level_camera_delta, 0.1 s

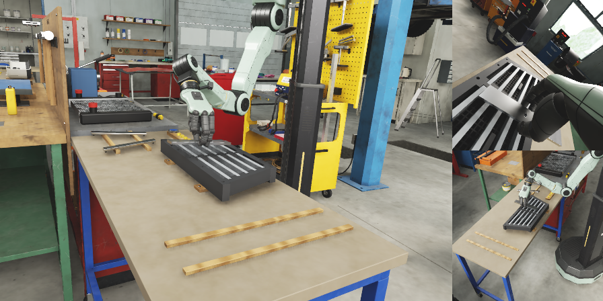R -69 292 1132, -4 100 -6, 48 -3 -88, 31, tips 19 30 149, 31 79 151, 8 81 149, -13 51 68. Base. Camera 398, 1 28 96, 100 -5 0

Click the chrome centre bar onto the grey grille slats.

R539509499504500497485t502518496i498490497m500493498r500499500 B500500500
